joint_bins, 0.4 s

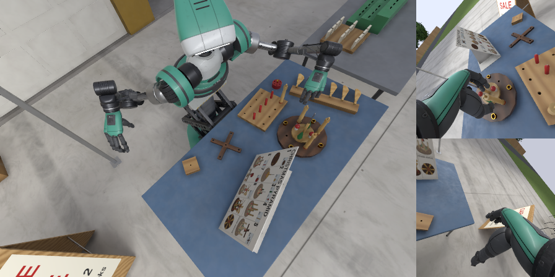R joints -52 30 130 137 -86 110 -155, 111 -509 1074, 0 0 -100, 67 -74 0, 96, tips 15 -12 123, 21 106 124, 4 106 125, -13 107 122, -28 104 102. L joints 62 45 -22 99 89 -98 -37, 520 214 969, 3 0 -100, -26 97 -1, 36, tips 15 -21 124, 23 -73 125, 6 -72 125, -10 -40 65, -22 -40 58. Torso joints 179. Base. Camera 685 -471 1744, -41 24 -88, 70 70 -13

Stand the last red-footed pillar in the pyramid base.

128 128 127 128 128 128 128 255 128 128 128 128 128 128 128 128 128 128 128 128 128 128 128 61 176 189 190 163 138 152 96 128 128 128 128 128 128 128 128 128 128 128 128 128 128 128 128 128 128 128
